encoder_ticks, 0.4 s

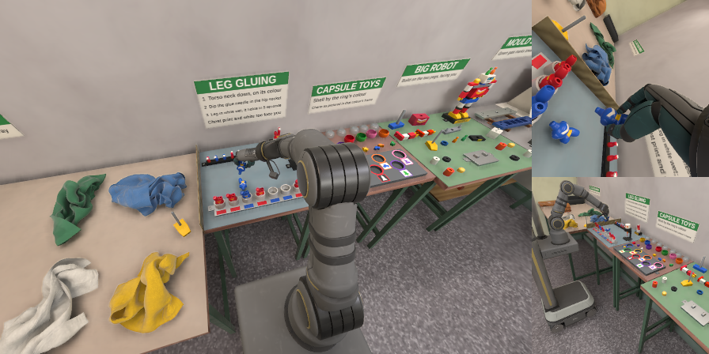R joints 1 20 -6 107 -100 -50 43, 545 88 926, 42 17 -89, 30 90 31, 10, tips 13 23 104, 13 53 105, 5 38 53. Torso joints 472. Base. Head -15 48. Camera 16 138 1443, 65 -17 -74, -26 -97 0
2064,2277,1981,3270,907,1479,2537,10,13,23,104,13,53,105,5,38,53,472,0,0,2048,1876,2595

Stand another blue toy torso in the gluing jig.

2155,2173,1941,3453,961,1397,2149,0,14,38,100,15,39,100,5,38,53,472,0,0,2048,1877,2595
